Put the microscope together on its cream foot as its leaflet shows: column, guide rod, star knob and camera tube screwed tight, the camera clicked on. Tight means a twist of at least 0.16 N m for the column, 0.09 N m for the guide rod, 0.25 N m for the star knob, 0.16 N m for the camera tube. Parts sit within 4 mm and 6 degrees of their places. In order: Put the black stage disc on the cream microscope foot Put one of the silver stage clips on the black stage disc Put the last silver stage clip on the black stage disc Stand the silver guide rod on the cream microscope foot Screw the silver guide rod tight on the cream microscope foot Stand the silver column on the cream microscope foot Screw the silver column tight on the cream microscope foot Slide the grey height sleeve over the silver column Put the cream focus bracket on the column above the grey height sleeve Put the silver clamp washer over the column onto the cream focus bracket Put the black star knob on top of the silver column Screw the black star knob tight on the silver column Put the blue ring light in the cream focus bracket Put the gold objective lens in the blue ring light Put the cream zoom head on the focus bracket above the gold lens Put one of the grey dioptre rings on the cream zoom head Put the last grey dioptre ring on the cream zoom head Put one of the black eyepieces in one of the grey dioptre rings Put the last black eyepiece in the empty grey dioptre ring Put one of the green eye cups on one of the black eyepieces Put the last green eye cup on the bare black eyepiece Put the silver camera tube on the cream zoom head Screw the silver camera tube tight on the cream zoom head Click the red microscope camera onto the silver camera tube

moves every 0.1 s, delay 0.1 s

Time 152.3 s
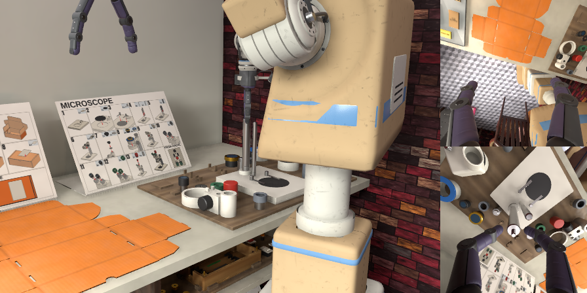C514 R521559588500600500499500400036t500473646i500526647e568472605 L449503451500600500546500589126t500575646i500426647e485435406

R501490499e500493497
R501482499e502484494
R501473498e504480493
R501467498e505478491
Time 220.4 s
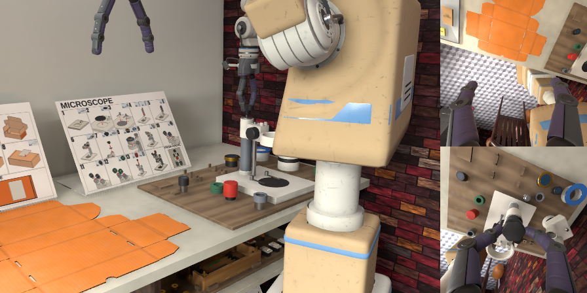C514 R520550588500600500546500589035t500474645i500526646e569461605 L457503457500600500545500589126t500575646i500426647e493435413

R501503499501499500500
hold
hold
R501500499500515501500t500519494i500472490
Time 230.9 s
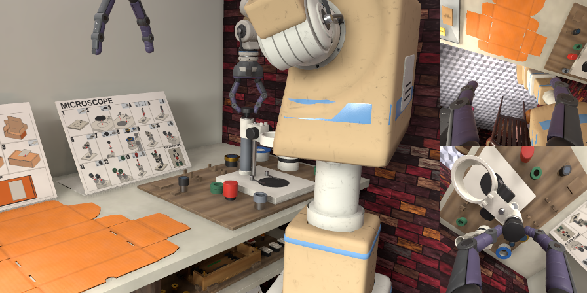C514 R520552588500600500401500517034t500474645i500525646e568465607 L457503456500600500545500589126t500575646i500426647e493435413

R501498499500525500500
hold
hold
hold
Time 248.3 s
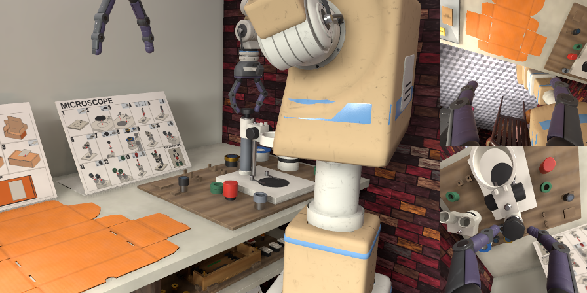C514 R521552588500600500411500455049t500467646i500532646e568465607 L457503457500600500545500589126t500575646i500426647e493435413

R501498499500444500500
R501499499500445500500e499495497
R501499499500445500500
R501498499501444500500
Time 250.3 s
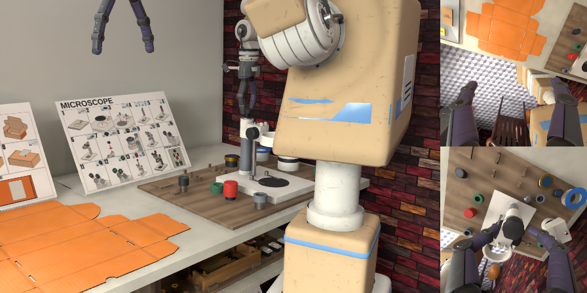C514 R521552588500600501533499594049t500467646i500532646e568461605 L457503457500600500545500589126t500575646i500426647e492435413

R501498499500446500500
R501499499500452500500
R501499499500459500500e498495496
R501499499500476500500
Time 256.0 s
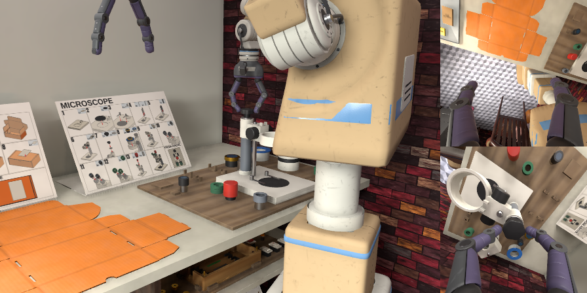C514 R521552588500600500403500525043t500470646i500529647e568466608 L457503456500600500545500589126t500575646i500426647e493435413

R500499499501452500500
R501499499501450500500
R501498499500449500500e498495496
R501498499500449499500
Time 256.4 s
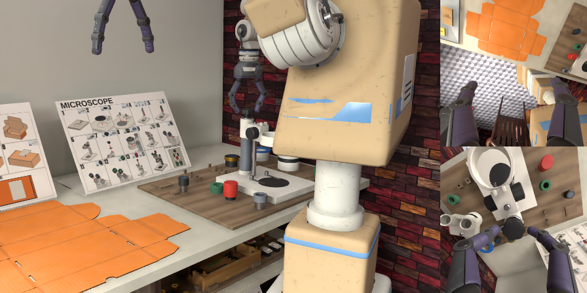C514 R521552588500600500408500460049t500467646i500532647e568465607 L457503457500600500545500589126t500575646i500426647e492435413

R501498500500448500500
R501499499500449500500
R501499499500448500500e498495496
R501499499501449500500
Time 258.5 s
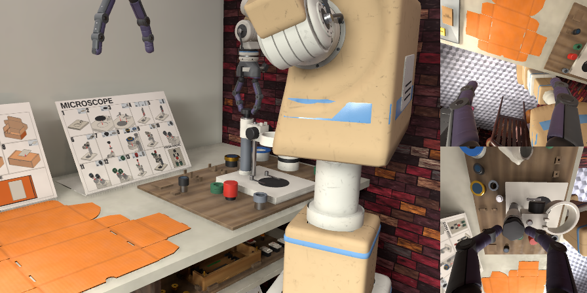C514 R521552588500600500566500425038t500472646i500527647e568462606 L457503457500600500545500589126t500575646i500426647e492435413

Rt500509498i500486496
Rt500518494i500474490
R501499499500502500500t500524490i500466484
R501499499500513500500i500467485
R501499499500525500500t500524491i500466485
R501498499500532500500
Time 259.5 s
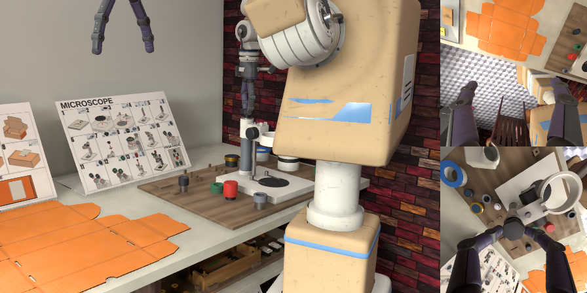C514 R521553588499600500513500401034t500474645i500525646e568464607 L457503457500600500545500589126t500575646i500426647e492435413

R501498499500534500500
R501499499500535500500
R501499499500534500500
R501498499500533500500
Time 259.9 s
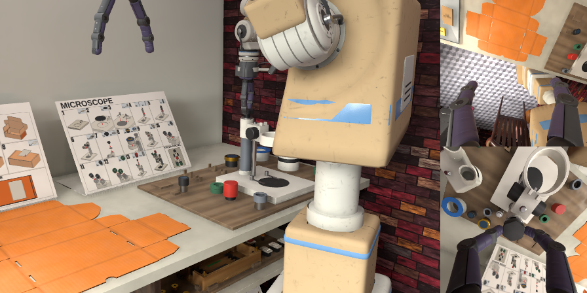C514 R521553588500600500467500406034t500474645i500525646e568464607 L457503457500600500545500589126t500575646i500426647e493435413

R501498499500533500500e499501501
R501499499500526500500
R501499499500517500500
R501498499500513500500
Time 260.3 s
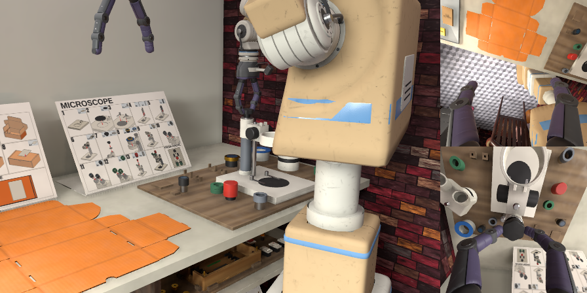C514 R520553588500600500433500425034t500474645i500525646e568465607 L457503457500600500545500589126t500575646i500426647e493435413

R501498499500512501500
R501499499500512501500
R501498499500512500500
R501498499500512500500
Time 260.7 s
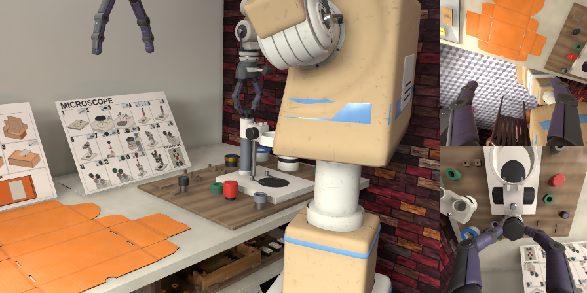C514 R521553588499600500422500437034t500474645i500525646e568466608 L457503457500600500545500589126t500575646i500426647e493435413

R501499499500512500500
R501498499500512500500
R501498499500513500500
R501499499500513500500
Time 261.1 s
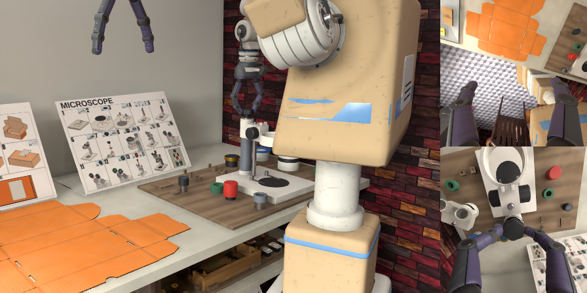C514 R520552588500600500413500450034t500474645i500525646e568466608 L457503457500600500545500589126t500575646i500426647e493435413

R501499499500512500500
R501498499500512500500e498498498
R501498499500512500500
R501498499500512500500
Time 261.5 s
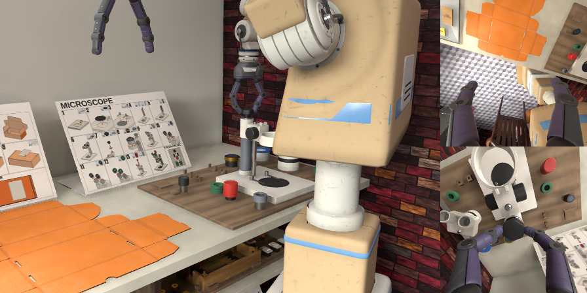C514 R520552588500600500407500464034t500474645i500525646e568467608 L457503457500600500545500589126t500575646i500426647e493435413

R501498499500512500500
R501499499500497500500
hold
hold
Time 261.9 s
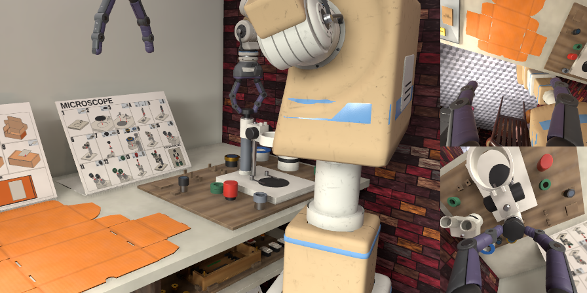C514 R520553588500600500406500467034t500474645i500525646e568467608 L457503457500600500545500589126t500575646i500426647e493435413

hold
hold
R501498499500505500500e498495497
R501498499500510500500e499492496
R501499499500513500500
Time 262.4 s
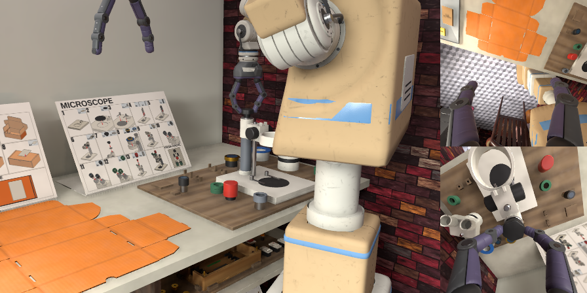C514 R520552588500600500405500470034t500474645i500525646e568466608 L457503457500600500545500589126t500575646i500426647e492435413

R501499499500515500500
R501498499500514500500
R501498499500512500500
R501499499500508500500
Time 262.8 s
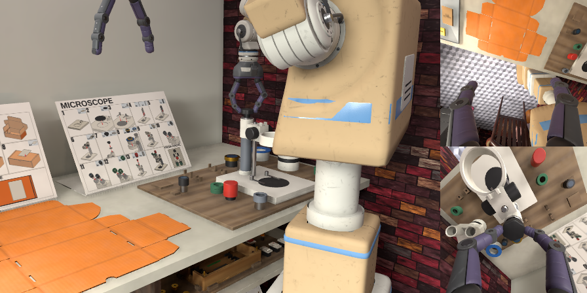C514 R520552588500600500401500488034t500474645i500525646e568465607 L457503457500600500545500589126t500575646i500426647e492435413

hold
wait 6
Rt500512496i500481494
Rt500499500i500499500
Rt500498500i500502500
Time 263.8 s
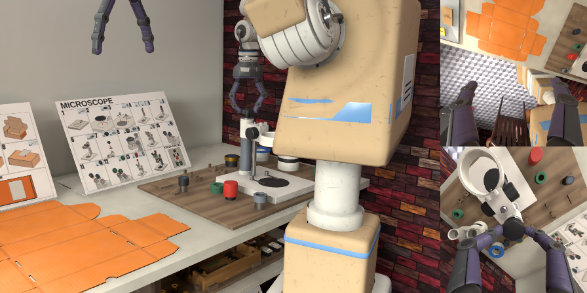C514 R520552588500600500400500492035t500474645i500525646e568465607 L457503457500600500545500589126t500575646i500426647e492435413

Rt500496500i500504500
R501499499t500490500i500511500
Rt500478500i500523500
Rt500473500i500529500
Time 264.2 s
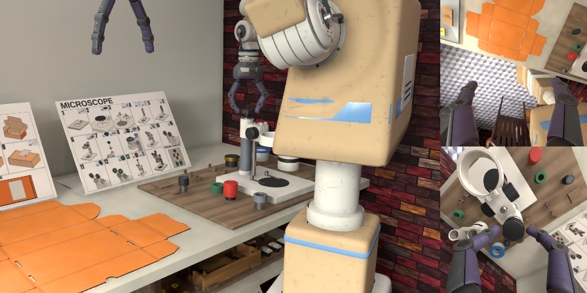C514 R520553588500600500400500493052t500465646i500533647e568465607 L457503457500600500545500589126t500575646i500426647e492435413

Rt500480500i500521500
hold
hold
hold
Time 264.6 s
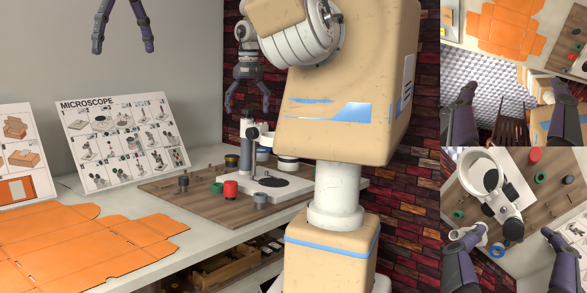C514 R520553588500600500400500493100t500441646i500558647e568465607 L457503457500600500545500589126t500575646i500426647e492435413

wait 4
R501498499
R501493499
R501486500
R503484504
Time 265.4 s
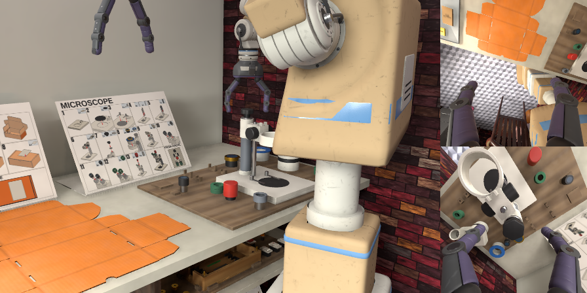C514 R520551588500600500400500493101t500441646i500558647e568465607 L457503457500600500545500589126t500575646i500426647e492435413

R504489511501499500500
R507500519
R509511527500498500500e510507507
R510520534
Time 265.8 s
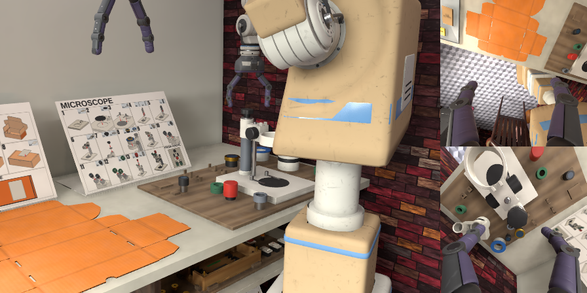C514 R522549594501600500400501492101t500441646i500558647e571464608 L457503456500600500545500589126t500575646i500426647e492435413

R512525540500497501500
R513527541501497501500
R514527543501497500500
R513527542501497500500
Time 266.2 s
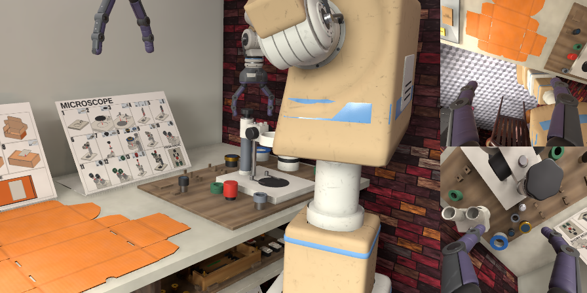C514 R526560611500600499401500488101t500441646i500558647e577470613 L457503457500600500545500589126t500575646i500426647e492435413

R512527542
R513528543501498501500e504526508
R513528544501497501500e502527507
R513528543501497500500e498527505
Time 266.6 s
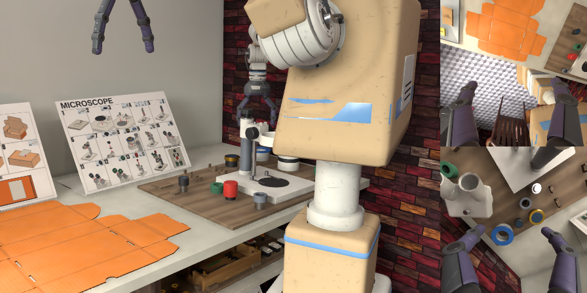C514 R531572629500600499401500484101t500441646i500558647e580479616 L457503457500600500545500589126t500575646i500426647e492435413

R512526541502497500500e493526503
R511524537e491525502
R509521531501498501500e488521499
R506518522501498501500e488518498
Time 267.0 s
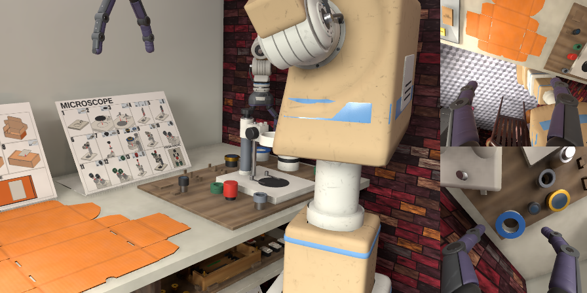C514 R536583646500600500402500481101t500441646i500558647e578489618 L457503457500600500545500589126t500575646i500426647e492435413

R504516512e490516499
R502511504
R501505501
R500500499
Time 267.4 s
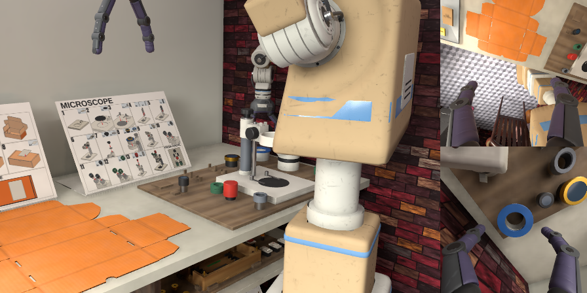C514 R537589651500600500402500479101t500441646i500558647e575496617 L457503457500600500545500589126t500575646i500426647e492435412

hold
hold
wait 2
R500497498
R500497497
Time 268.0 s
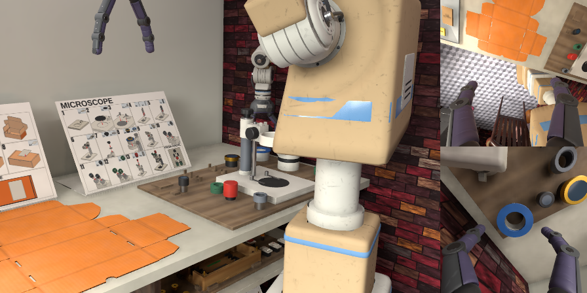C514 R537589651499600500402500479101t500441646i500558647e575496617 L457503457500600500545500589126t500575646i500426647e492435412

hold
hold
hold
R500505499
R499512500500499499500
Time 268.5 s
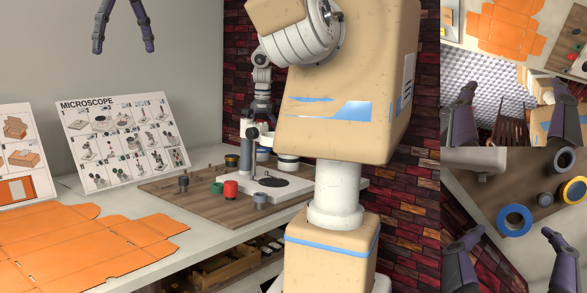C514 R537589651499600500402500479101t500441646i500558647e575496617 L457503457500600500545500589126t500575646i500426647e492435412

R498517500
R499518499500499500500
R500517498
R501513499
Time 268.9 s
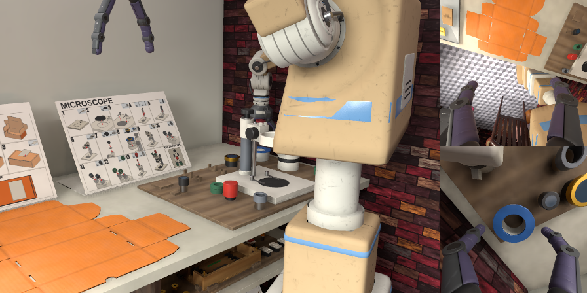C514 R536596651500600500402500478101t500441646i500558647e571500616 L457503457500600500545500589126t500575646i500426647e492435412

R500507498
hold
hold
hold
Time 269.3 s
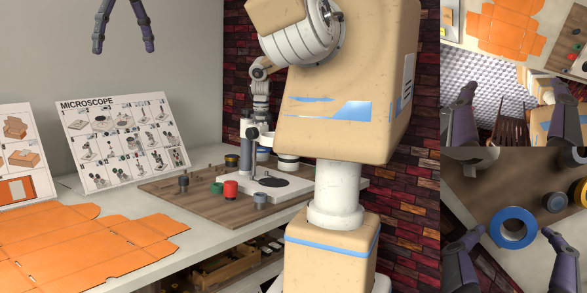C514 R536600651500600500402500478101t500441646i500558647e570503615 L457503457500600500545500589126t500575646i500426647e492435412

R501498499t500508500i500496500
hold
Rt500505500i500496500
Ri500496500
Ri500495500
Rt500501500
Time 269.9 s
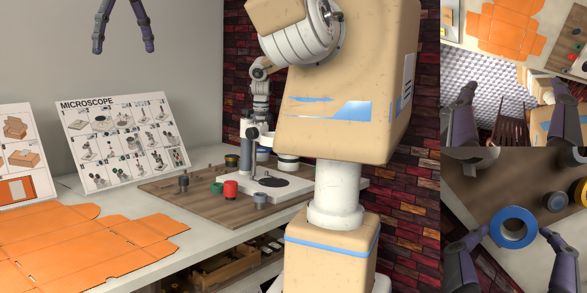C514 R536600651500600500402500478088t500448646i500553647e570503615 L457503457500600500545500589126t500575646i500426647e492435412

Rt500503500i500495500
Rt500503500i500495500
Rt500503500i500495500
Rt500501500
Rt500508501i500486500
Rt500515500i500477498
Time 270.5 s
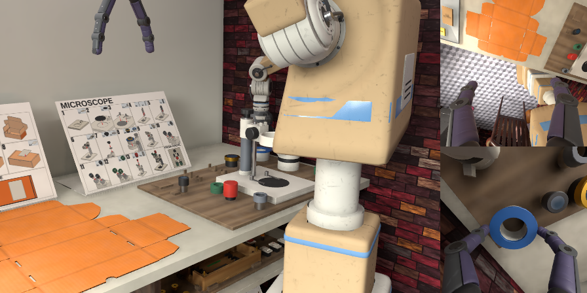C514 R536600651500600500402500478082t500450646i500548647e570503615 L457503457500600500545500589126t500575646i500426647e492435412

Rt500516499i500476497
R501497498t500518499i500474497
R501492498
R501483498
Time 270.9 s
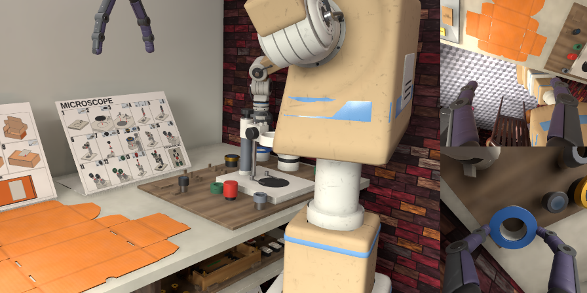C514 R536600651500600500402500478079t500451646i500546647e570503615 L457503457500600500545500589126t500575646i500426647e492435412

R501470495
R503458490
R503450485
R501448480
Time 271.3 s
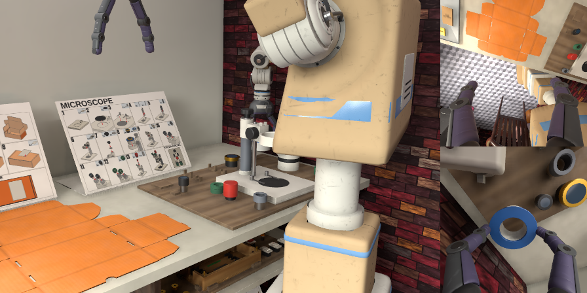C514 R537587649500600500402500478079t500451646i500546647e575496617 L457503457500600500545500589126t500575646i500426647e492435412

R497448475e509471499
R492451470e503472497
R489454467e497470494
R486454464e493466491
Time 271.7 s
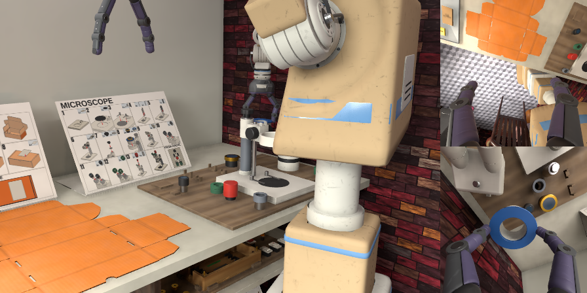C514 R535568639499600501402499478079t500451646i500546647e582485618 L457503457500600500545500589126t500575646i500426647e492435413

R484458463e488465488
R481461462e484467486
R478464460e480471485
R475467459e477472482
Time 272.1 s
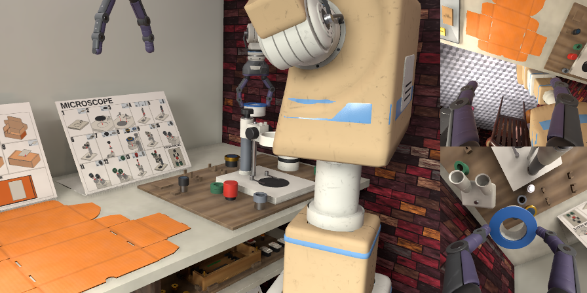C514 R528552625500600501402500478079t500451646i500546647e580472614 L457503457500600500545500589126t500575646i500426647e493435413

R472471459e473475480
R470473458e471474476
R471476459e470479475
R472477461e471484476
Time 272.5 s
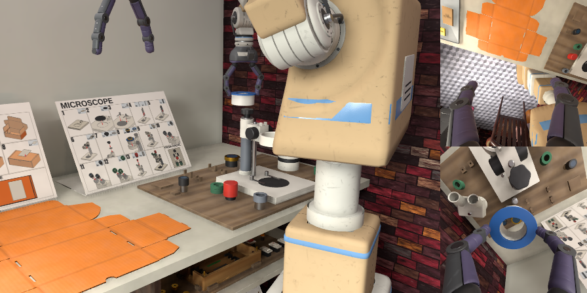C514 R516541609500600501402500478079t500451646i500546647e571461606 L457503457500600500545500589126t500575646i500426647e492435413

R475481466e475488478
R482485475e481488480
R490491484e488491485
hold
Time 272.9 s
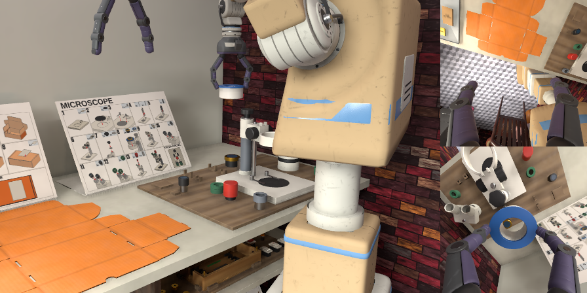C514 R507534596500600500402501478079t500451646i500546647e562454597 L456503456500600500545500589126t500575646i500426647e493435413

R500498498
hold
hold
hold
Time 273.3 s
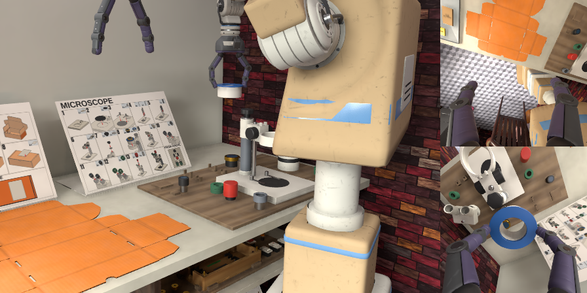C514 R506534596500600500402500478079t500451646i500546647e561453595 L457503457500600500545500589126t500575646i500426647e493435413

hold
R502499500
hold
R502499500
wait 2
